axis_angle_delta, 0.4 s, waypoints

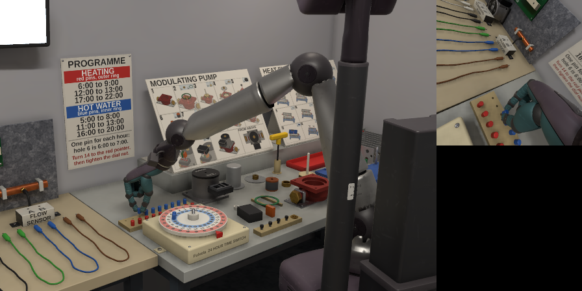R 437 433 38, 0 0 -100, 65 76 0, 0, tips 15 37 124, 16 57 126, 6 44 69, -10 40 61, -21 40 55. Base. Camera -823 703 585, 89 -35 -28, -36 -93 1

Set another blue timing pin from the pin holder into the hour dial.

position: -3.3 -1.3 6.2; rotation: -0.02 -0.02 1.00 10.9; thumb: 0.1 1.2 -0.4; index: 0.2 -1.1 -0.4; middle: 0.0 0.0 -0.4; ring: 0.0 0.1 -0.4; little: 0.0 0.1 -0.3
base: 0.0 0.0 0.0
